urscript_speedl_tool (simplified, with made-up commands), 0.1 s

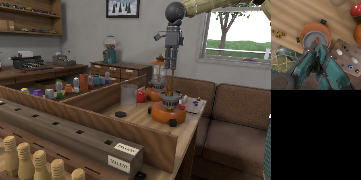R 170 103 836, 1 100 -1, 33 1 94, 7. Camera 358, 1 27 96, 100 -5 0

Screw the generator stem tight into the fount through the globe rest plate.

speedl(in_tool([-0.003, 0.032, 0.001, 0.03, 0.01, 2.13]), a=5)
rq_move(255)
